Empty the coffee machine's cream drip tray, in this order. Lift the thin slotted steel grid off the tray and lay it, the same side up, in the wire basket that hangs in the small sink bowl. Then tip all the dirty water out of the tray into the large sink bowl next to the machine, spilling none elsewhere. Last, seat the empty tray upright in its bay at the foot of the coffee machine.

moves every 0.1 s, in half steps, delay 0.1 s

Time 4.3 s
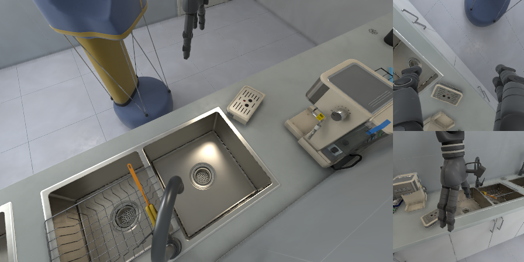C560 R500604412499600500524500597152t500408677i515590678m485590678e412477360

R499498503
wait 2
Re504498494
hold
Re510492492
Re511492489
R499498503e513488488
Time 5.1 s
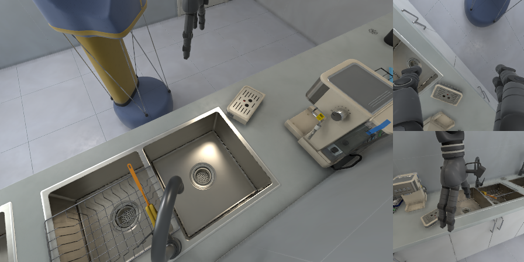C560 R500604412499600500524500597152t500408677i515590678m485590678e413475360

Re514490488
Re514486488
Re517484489
Re519482488
Re521482487
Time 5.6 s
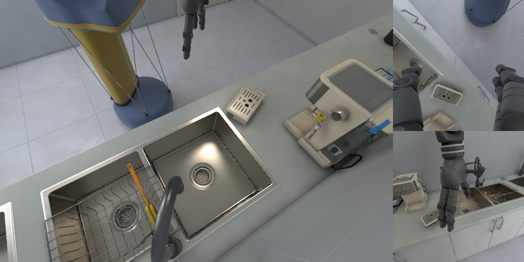C560 R501604412499600500524500597152t500408677i515590678m485590678e417470358

Re521482487
Re521482487
Re521482487
R499498503e521482487
Re521482489
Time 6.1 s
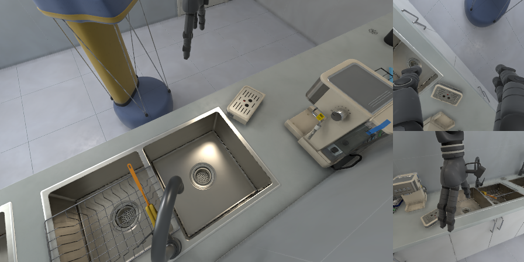C560 R500604412499600500524500597152t500408677i515590678m485590678e423464356

Re521484489
Re521484489
Re521484489
Re521484489
Re521484489
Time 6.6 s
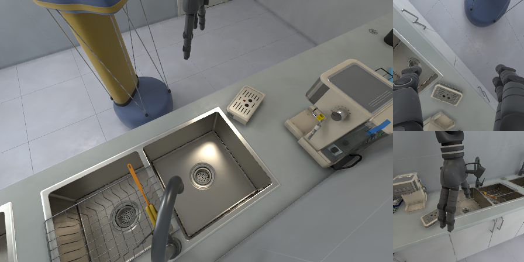C560 R500604412499600500524500597152t500408677i515590678m485590678e430458355

Re522484491
Re522484491
Re522486491
Re520486490
Re516490491
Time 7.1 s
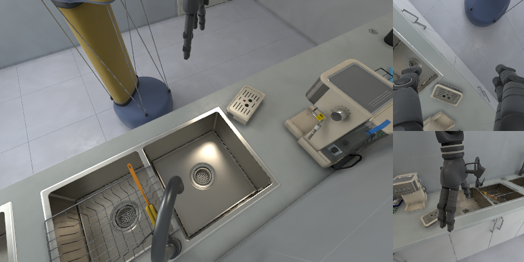C560 R500604412499600500524500597152t500408677i515590678m485590678e436452354

R499496503e512494493
Re508496493
R499494503e506496493
Re504498494
hold
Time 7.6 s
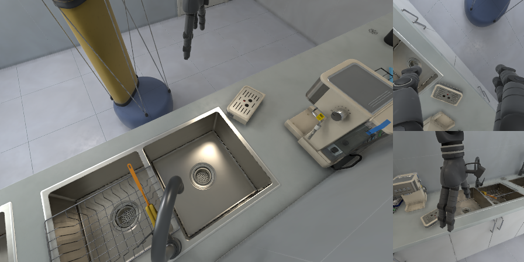C560 R501604412499600500524500597152t500408677i515590678m485590678e440449353

hold
hold
hold
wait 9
R490502487502502495500t500505500i500495500m500495500
R480506467507506491500t500512500i500488500m500488500
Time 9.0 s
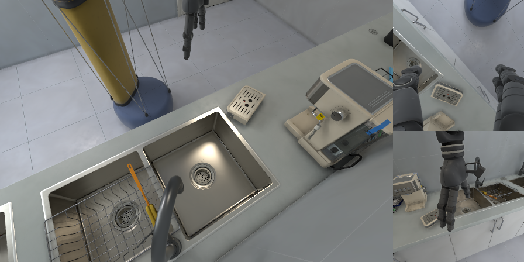C560 R500604412499600500524500597152t500408677i515590678m485590678e441448353

R467512445514510486500t500511500i500489500m500489500e388536438
R462514433517512482500t500510499i500490499m500490499e369526443
R464516437514510481500t500507499i500490499m500490499e362542442
R469514446512510482500t500506500i500489500m500489500e358570439
R474512452511510485500t500506500i500488500m500488500
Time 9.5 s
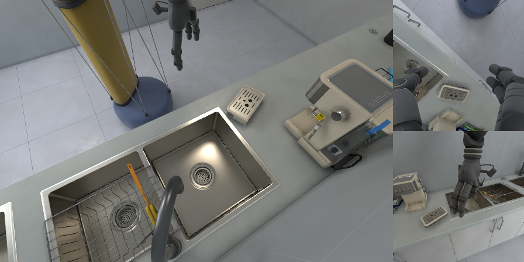C560 R494607398512599511531486594127t500424677i515573678m485573678e413456339

R477510460511508489500t500507500i500488500m500488500
R479510465507506491500t500508500i500488500m500488500
R483508468505506491500t500508500i500488500m500488500
R482508471507506491500t500508500i500488500m500488500
R482506473508506493500t500509500i500488500m500488500
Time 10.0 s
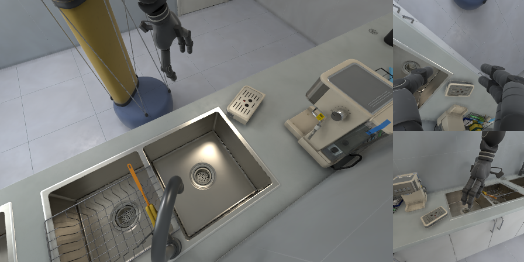C560 R488611387524595519535474590098t500435677i515555678m485555678e383475329

R486506477504504494500t500509500i500488500m500488500
R492504481502504495500t500510500i500488500m500488500
R494504485502504495500t500510500i500488500m500488500
R491504484504504494500t500511500i500488500m500488500e456522503
R491506484504504494500t500512500i500488500m500488500e465506505
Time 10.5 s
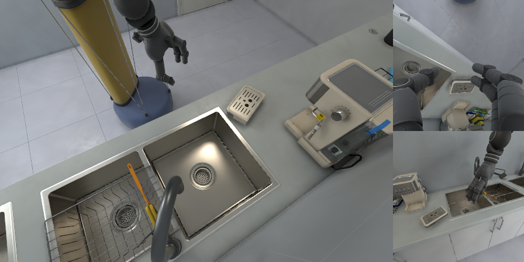C560 R486613381530593523537467587065t500449677i515537678m485537678e366490327

R493504483504506494500t500512500i500488500m500488500
R495506478504508494500t500512500i500488500m500488500
R508512467505514491500t500512500i500488500m500488500
R525520462506520489500t500513500i500495500m500495500
R543520472503522492500t500513500i500495500m500495500
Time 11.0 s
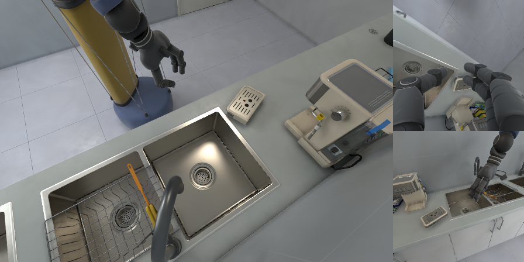C560 R485615375537589524540461583029t500468677i515519678m485519678e360488328

R553514491498520496500t500513500
R555510503496518500500t500503499i500495499m500495499
R548506506496514502500t500502500i500499500m500499500
R540504508496512502500t500504499i500497499m500497499e510656498
R538502508494512502500t500511496i500493497m500493497e523644504
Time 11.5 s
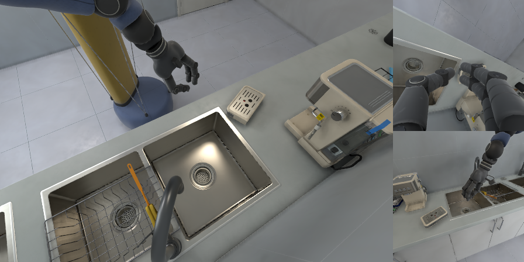C560 R498620371544588518552459575010t500481676i515513678m485513678e361515325

R541502511494510502500t500501500i500501500m500501500e535632507
R548504513494512502500t500499501
R555506512494514502500
R562508514493516505500
R567508516491518506500
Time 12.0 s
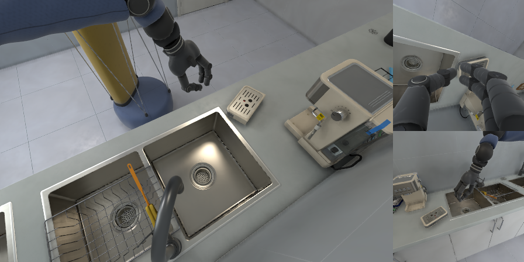C560 R510622372544589511560462570006t500485676i515513678m485513678e371549327

R573508515491518506500
R568506513493518503500
R561506512493516503500
R557504511493516503500e581512512
R557504513493516503500e579484502
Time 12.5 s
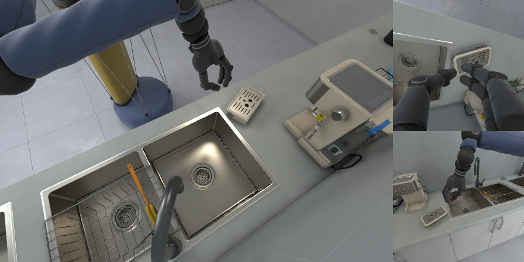C560 R528625375541591499572468562006t500485676i515513678m485513678e397570334

R558504511493516503500e575470499
R559508513494516502500e580470504
R563506511494516502500e580466506
R564508513494516502500e584466509
R567512511493516503500e589470516
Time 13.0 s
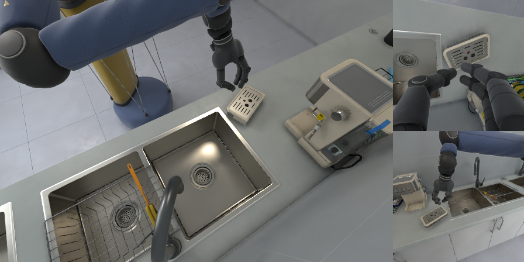C560 R544627377538592489581473553006t500485676i515513678m485513678e420564335

R567520511493518503500e589476522
R556524510494514502500e571480521
R539524510496510502500e549482515
R522522506498506501500e530486509
R513520505498504501500e519490505
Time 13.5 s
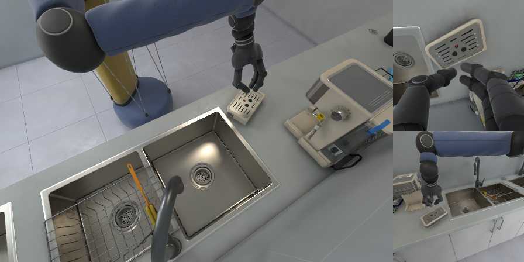C560 R559634378533592480588478543006t500485676i515513678m485513678e440557340

R510520504497504499500e515494505
R511520506e516496507
R510522504500502500500e510496504
R508522503500502500500e510496504
R503522503e504496500
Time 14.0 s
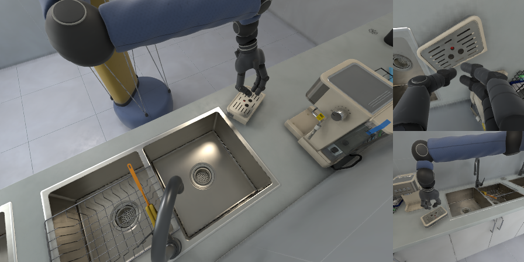C560 R563640379532592478589479540006t500485676i515513678m485513678e445554341

R499522503e502494499
R496522502e499494498
R498520501e500496500
R499514503
hold
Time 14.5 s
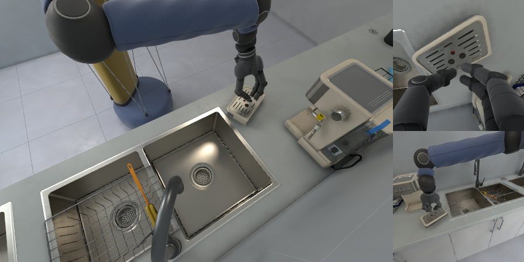C560 R564647379531592477590479539006t500485676i515513678m485513678e446552341

hold
R497496503
hold
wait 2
R498494505
hold
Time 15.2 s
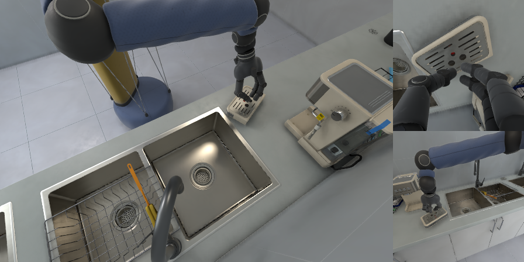C560 R564648379532592478589479539006t500485676i515513678m485513678e446552341

hold
hold
R499498503
R501506502
R501514502
R501518502
